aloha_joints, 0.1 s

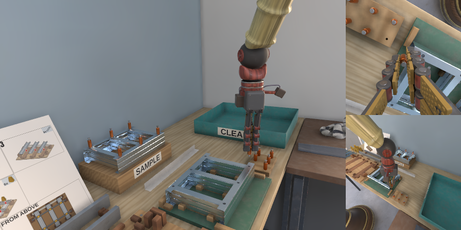R joints 67 41 3 99 0 37 -76, 274 -571 107, 0 0 -100, -15 99 0, 10. Torso joints 310. Base. Camera 341 145 431, 23 -93 -30, -97 -22 -7
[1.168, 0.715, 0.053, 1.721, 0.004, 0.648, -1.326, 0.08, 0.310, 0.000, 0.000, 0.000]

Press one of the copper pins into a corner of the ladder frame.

[1.113, 0.639, 0.081, 1.813, 0.009, 0.612, -1.274, 0.00, 0.310, 0.000, 0.000, 0.000]
